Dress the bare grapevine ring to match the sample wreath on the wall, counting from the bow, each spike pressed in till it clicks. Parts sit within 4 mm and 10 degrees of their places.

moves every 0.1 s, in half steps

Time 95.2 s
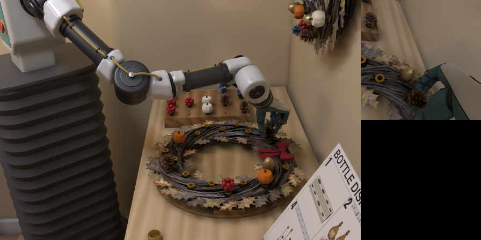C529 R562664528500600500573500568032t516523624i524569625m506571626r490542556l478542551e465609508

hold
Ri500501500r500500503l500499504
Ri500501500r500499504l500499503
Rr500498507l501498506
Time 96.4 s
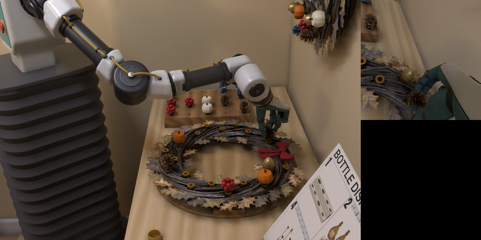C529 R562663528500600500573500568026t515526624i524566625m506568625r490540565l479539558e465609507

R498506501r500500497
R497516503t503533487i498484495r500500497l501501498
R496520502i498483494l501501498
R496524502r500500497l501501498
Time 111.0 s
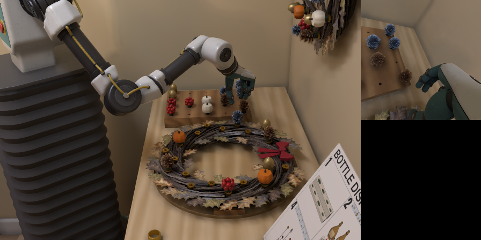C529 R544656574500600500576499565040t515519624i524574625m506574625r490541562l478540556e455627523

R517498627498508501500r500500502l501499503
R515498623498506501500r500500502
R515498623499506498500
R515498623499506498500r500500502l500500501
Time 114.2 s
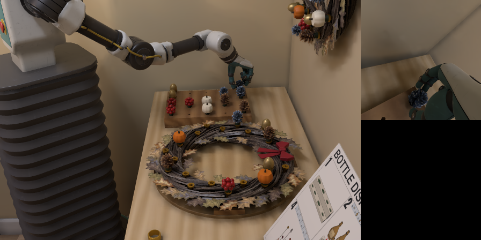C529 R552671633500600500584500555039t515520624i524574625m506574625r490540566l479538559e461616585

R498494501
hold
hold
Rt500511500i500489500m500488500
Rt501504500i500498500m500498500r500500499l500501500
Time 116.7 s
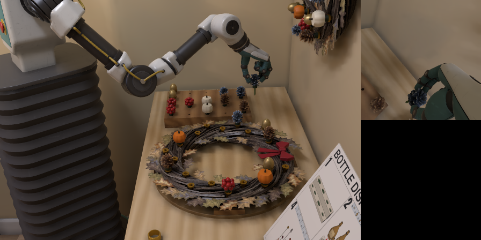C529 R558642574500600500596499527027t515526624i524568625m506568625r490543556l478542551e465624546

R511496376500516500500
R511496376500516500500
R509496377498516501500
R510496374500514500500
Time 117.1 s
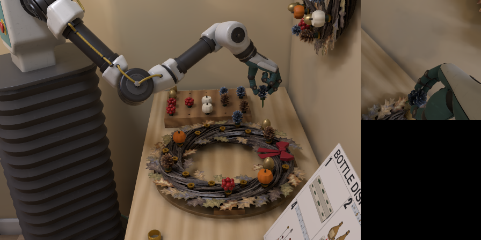C529 R561642551500600500599500517027t515526624i524568625m506568625r490543556l478542551e465620525

R510496374500514500500
R510494374500516500500
R508494375500516500500
R509496377500516500500
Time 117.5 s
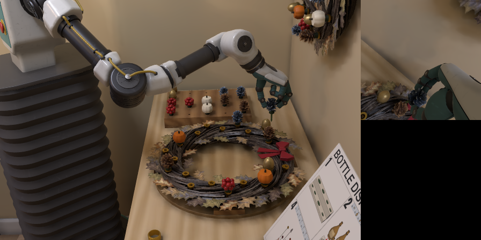C529 R564642527500600500600500508027t515526624i524568625m506568625r490543556l478542551e463610505

R511498376499516498500
R511498376499516498500
R510508379499516498500
R509524386500514500500
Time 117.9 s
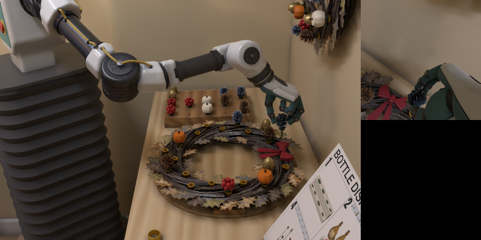C529 R566643504500600500600500497027t515526624i524568625m506568625r490543556l478542551e461599493

R504542410500516500500
R503552444500516500500
R500546476498512501500
R499524494497506499500
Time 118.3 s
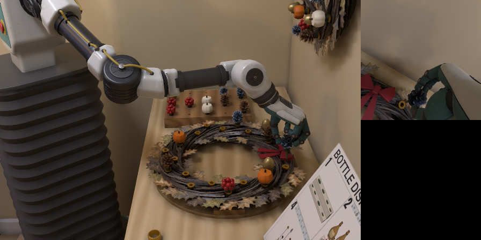C529 R568652493500600501599500489027t515526624i524568625m506568625r490543556l478542551e462601495

hold
hold
hold
R495510503
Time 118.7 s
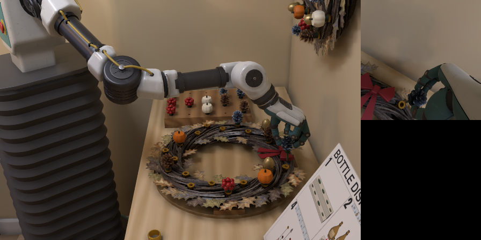C529 R568653493501600500599499488027t515526624i524568625m506568625r490543556l478542551e462602496

R493526503
R493538503
R495538503
R497538503500500500500
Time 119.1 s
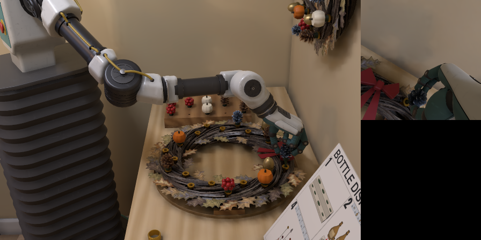C529 R567660493500600500599500488027t515526624i524568625m506568625r490543556l478542551e461605498

R499534503
R497522503
hold
R496498502
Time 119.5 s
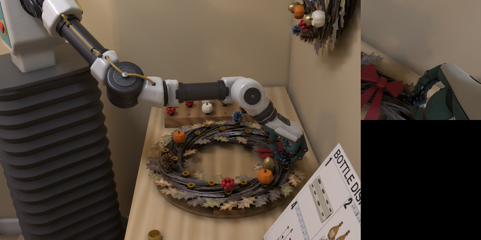C529 R567664494500600500599500488027t514526624i524568625m506568625r490543556l478542551e462608501

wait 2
R496498502t501509498i499496499m500495499
Rt500499500i500499500m500499500
R498494501t500498500i500502500m500502500
R499488503t500496500i500504500m500504500
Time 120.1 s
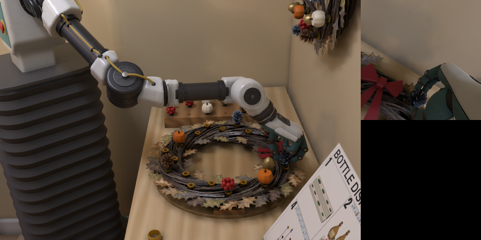C529 R567664493500600500599500488031t514523624i524569625m506570626r490543556l478542551e462608501

R499486503
hold
Ri500501500r500500503l500498504
Ri500501500r500499504l500499503
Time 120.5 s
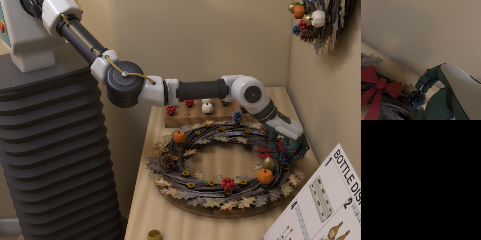C529 R567663494500600500599500488036t514521624i524572625m506572626r490542557l478541552e462607501

Rr500498507l501498506
Rt501505500i500495500m500494500r500498508l501499506
Rt501510500
Rt501505500i500495500m500494500
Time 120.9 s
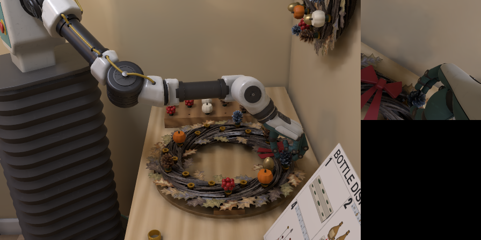C529 R567663494500600500599500488029t515525625i524569626m506569626r490540566l478539559e462607501

Rt500499500i500494500m500499499
Rt501511497i499493498m500492497r500500499l500500499
Rt502526492i498488497m500487495r500500497l500500497
Rt503532489i498488496m500486495l501500497
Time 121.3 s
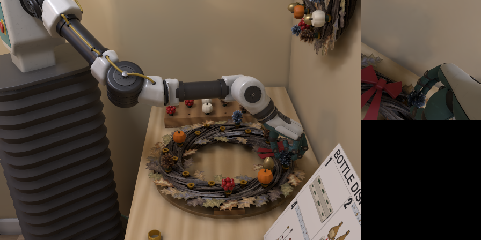C529 R567663493500600500599500488026t515526624i524566625m506567625r490540564l478539557e462607501

Rt502526492i498491497m500489496r500500497
R496502502i498489497m500488496r500500497l501501498
R496512502l501501498
R496518502r500500497l500501498
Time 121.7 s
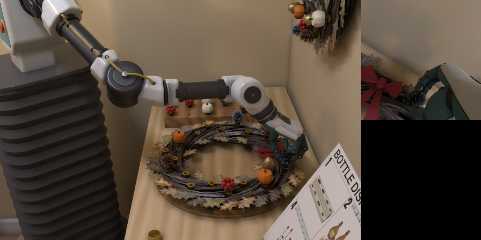C529 R567663493501600500599499488026t515526624i524566625m506567625r490540561l479540555e462607501

R496522502t503528490i498487496m500486494r500501497l500500498
R496524502t503531488i498485495m499484494l500500498
Rt503534486i498484494m499483493r500501497l500501498
R496516502t504534486l500501498
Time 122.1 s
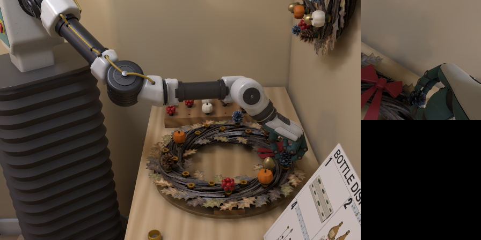C529 R567664493501600500599499488025t515526624i524566625m505566625r490541558l478541552e463608503

R498502501i498484495r500501498
R498494501t504534487l500501499
R498488501
R497486503r500501499
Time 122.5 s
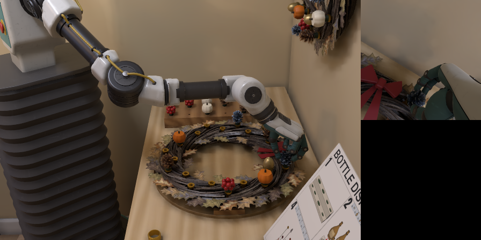C529 R567663493500600500599500488025t515527624i525566625m505567625r490542557l478542551e462607502

hold
hold
hold
Rt504532488r500501500
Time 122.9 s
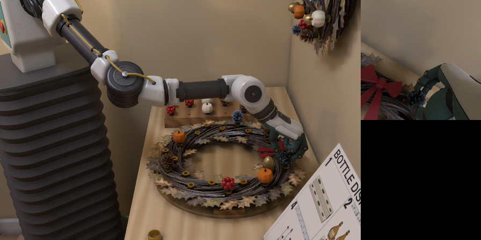C529 R567663494500600500599500488024t515527624i525566625m505567625r490542556l478542551e462607501

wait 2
R497494499t503528490i497486495m500485494
R497496499t501513497i499494499m500493498
Rt500499500i500501500m500501500
R497490503t500498500i500503500m500503500
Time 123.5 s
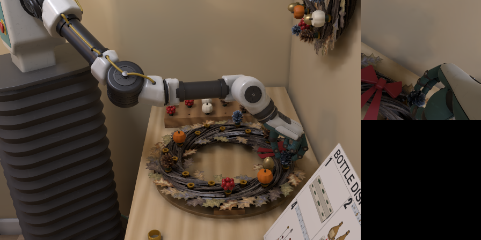C529 R567663493500600500599500488027t515526624i525567626m505568626r490543556l478542551e462607501

R495464509t500496500i500504500m500504500
R494438520t500493500i500508500m500507500r500499502l500499501
R489442556t500494500i500505500m501505500r500498506l501498505
R485464595t500497500i499503500m501502500r500499504l500499503
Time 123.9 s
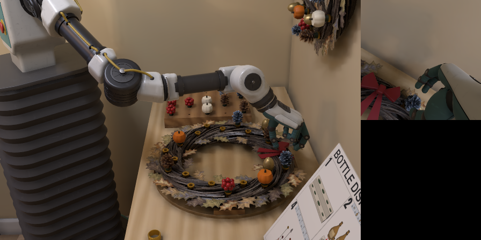C529 R567655497501600500599499488039t515520624i525574626m505574626r490542558l478541552e461604497

R481488621r500497504l501498505
R483496629r500498504l500500503
R484500631
R483502629l500500502
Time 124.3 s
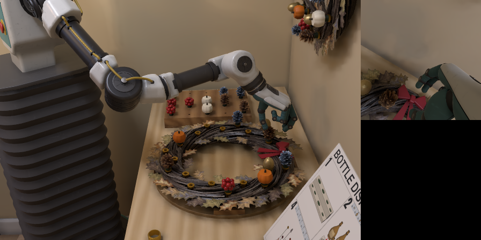C529 R564654520501600500599499488040t515519624i524574626m506574626r490539564l478540557e460613505

R484500627t500501500r500500502
R484500627r500501501
R485500628r500501501l500500501
R484500627
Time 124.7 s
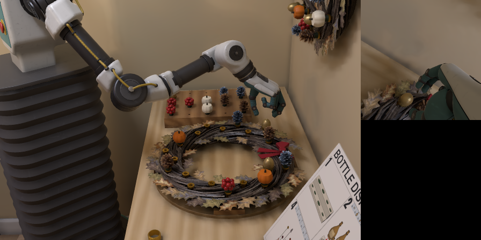C529 R561654544500600500599500488039t515520624i524574626m506574626r490540565l478540559e460624524

R482500627
R482500627l501499501
R481502626
R484500627
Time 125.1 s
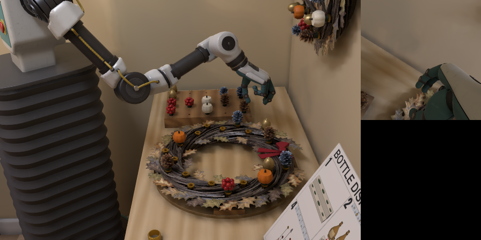C529 R558655568500600500599500488039t515520624i524574626m506574626r490540566l479539560e460629546

R483500625
R484500627
R481500626
R481500626
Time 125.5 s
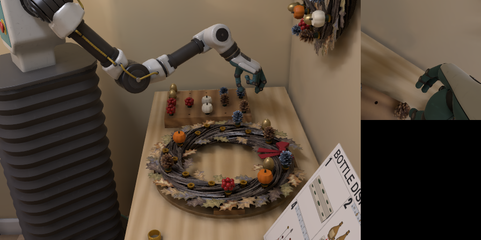C529 R555656591500600500599500488039t515520624i524574626m506574626r490540566l479539560e457627566

R483500625
R484504618
R486508599
R488512574
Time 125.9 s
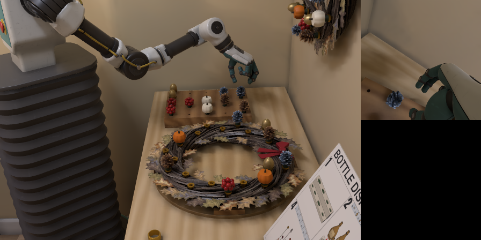C529 R552657613500600500599500488039t515520624i524574626m506574626r490540566l479539560e456622582

R492508544
hold
hold
hold
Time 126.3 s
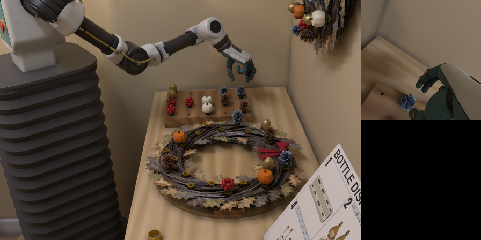C529 R551659619500600500599500488039t515520624i524574626m506574626r490540566l479539560e455620586

hold
hold
R499518498
R501538497
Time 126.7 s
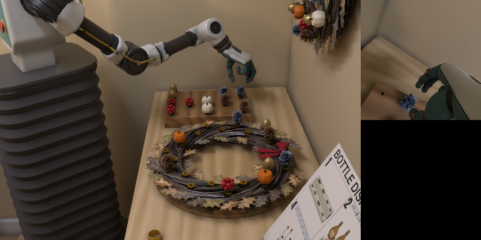C529 R551661618500600500599500488039t515520624i524574626m506574626r490540566l479539560e455620585

R499552498
R500546500
R498536501
R497524499
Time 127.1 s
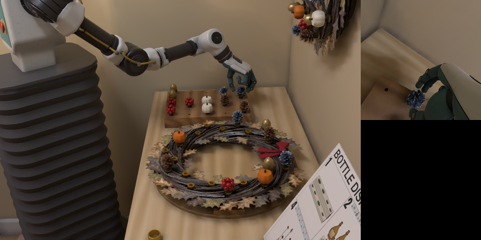C529 R552669618500600500599500488039t515520624i524574626m506574626r490540566l479539560e455621585

R496512500
hold
R498496501
hold
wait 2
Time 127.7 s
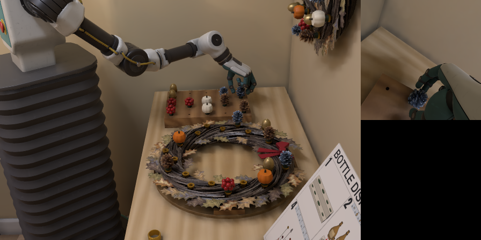C529 R552671618500600500599500488039t515520624i524574626m506574626r490540566l479539560e455621584

Rt500505500i500494500m500493500
Rt500501500i500499500m500498499
Rt501507499i500496499m500496498r500500499l500500499
Rt500499500i500494500m500494500r500500501
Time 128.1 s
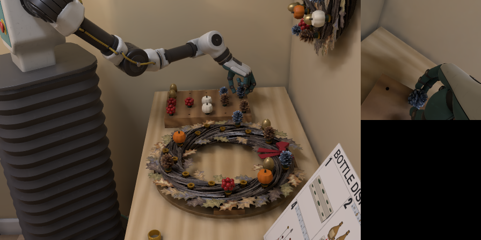C529 R552671618500600500599500488032t515523624i524571625m506570625r490540565l479539560e455621584

Ri500495500m500496500
Rt500503500i500499500m501500500r500500501
Rt501513498i499499499m500500499r500500497l500501498
Rt502520496i499496499m500497498l501500497
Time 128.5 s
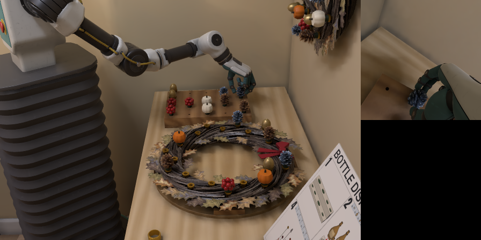C529 R552671618500600500599500488031t515524624i524570626m506569625r490540565l479539558e455621584

R496492502i499493498m499494498
R496464502t501516496i499490498m500491497r500500497l501500498
R497428499i499489497m500490497l500500498
R496398486m500491497r500500497l500500498
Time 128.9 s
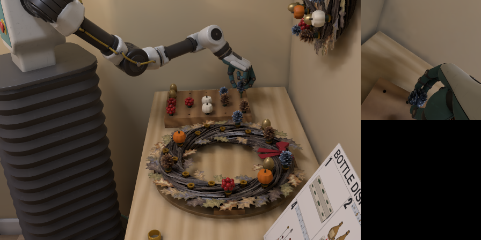C529 R552663618500600500599500488029t515525624i524570625m506568625r491540562l479539555e455621585

R495388469t501516496r500500497l500500498
R490406436
R486430407i498491498r499500497l500501498
R484460384
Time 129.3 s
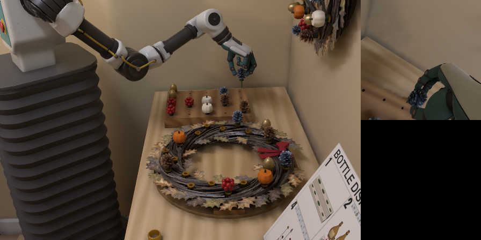C529 R550647605501600500599499488029t515525624i524569625m506568625r490540558l479540553e456623580

R483476378
R483486373r500501499l500501499
R482486376
R483488378
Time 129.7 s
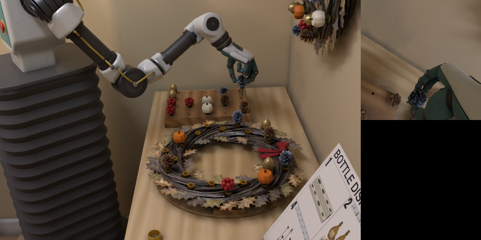C529 R548645582501600500599499488029t515525624i524569625m506568625r490541557l478541552e456630561

R483488378r500501499l500501499
R482488376
R482488376
R483488378r500502499
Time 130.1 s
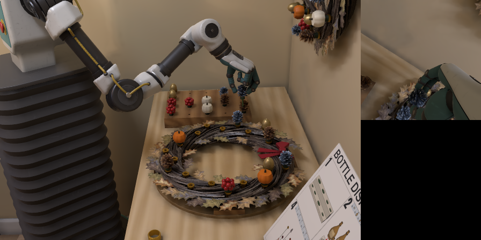C529 R545643558501600500599499488029t515525624i524569625m506568625r490541556l478542551e455630533

R486488383
R485490401
R487492424
R491494458
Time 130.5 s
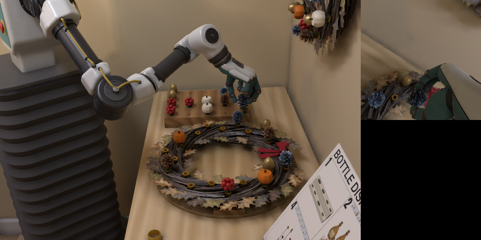C529 R543642540500600500599500488029t515525624i524569625m506568625r490543556l478542551e453617502

hold
R500498500
hold
hold
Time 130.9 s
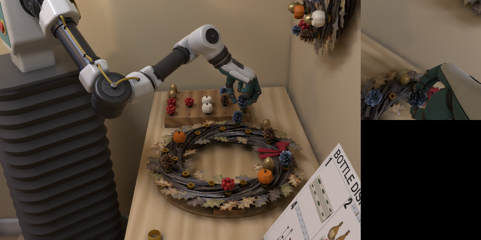C529 R543642539500600500599500488029t515525624i524569625m506568625r490543556l478542551e453613498

B498502499
B491507494
B481515488
B471524482
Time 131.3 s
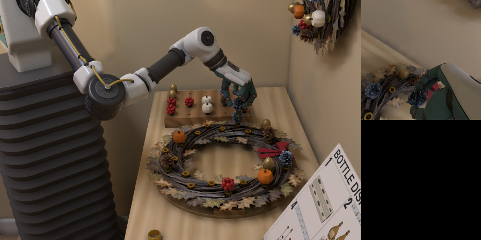C529 R537643536500600500599500486029t515525624i524569625m506568625r490543556l478542551e447613497

B463531477
B458535474
B455538472
B455538471
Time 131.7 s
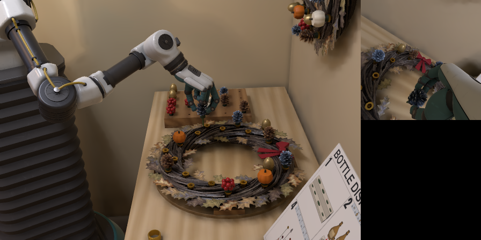C529 R508642528500600500598500479029t515525624i524569625m506568625r490543556l478542551e419613496

B457536472
B462532476
B468527480
B477519486
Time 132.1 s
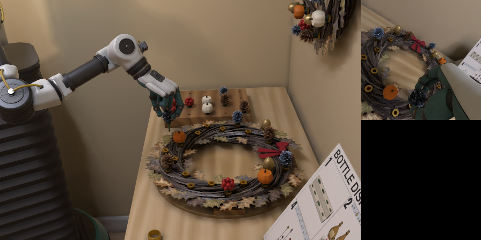C529 R485642522501600500596499472029t515525624i524569625m506568625r490543556l478542551e392613496

B487510492
hold
hold
hold
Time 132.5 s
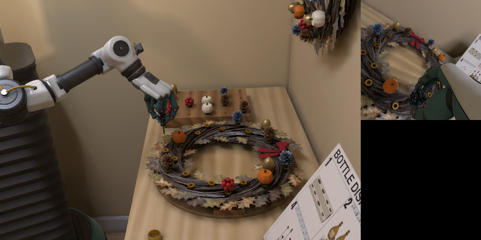C529 R483643521500600500596500471029t515525624i524569625m506568625r490543556l478542551e387614497

hold
hold
hold
hold
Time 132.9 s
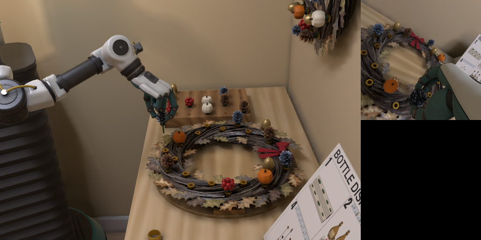C529 R482642522500600500596500471029t515525624i524569625m506568625r490543556l478542551e386613497

hold
hold
R504524505
R505552506
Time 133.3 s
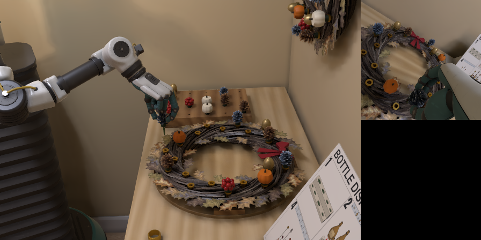C529 R483645522500600500596500471029t515525624i524569625m506568625r490543556l478542551e386614497

R503572507
R500570504500502500500
R499560503
R498550501
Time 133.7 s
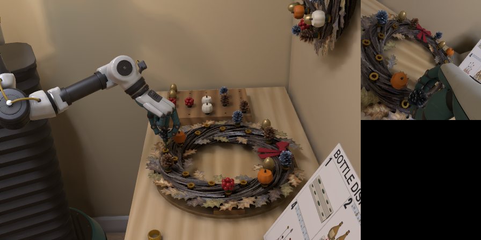C529 R483658522500600500596500470029t515525624i524569625m506568625r490543556l478542551e384623505

R498542501
R498538501
R498524501
R501510502
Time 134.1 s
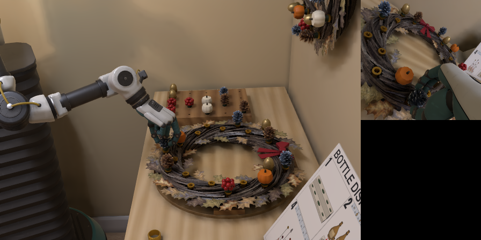C529 R483664522500600500596500470029t515525624i524569625m506568625r490543556l478542551e382626508

hold
hold
hold
Rt500509498i500496499m500496499
R501500502t500501500i500499500m500499500
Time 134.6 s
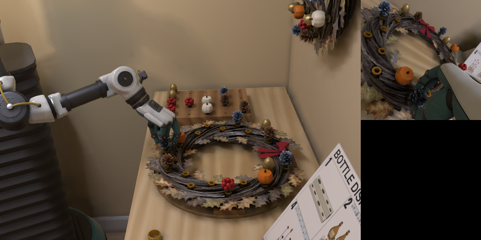C529 R483664522500600500596500470030t515524624i524569625m506568625r490543556l478542551e382626509

R501494502t500498500i500502500m500502500
R499488503t500497500i500504500m500504500
R499486503
hold
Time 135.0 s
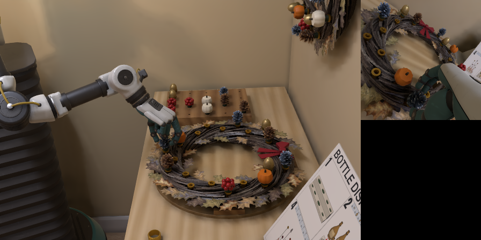C529 R483663522500600500596500470036t514521624i524573625m506571625r490543556l478542551e382626508

Rm500502500r500498502l500499502
Rr500499504l500499503
Rr500497505l501498506
Rt501506500i500490500m500490500r500499509l501498507
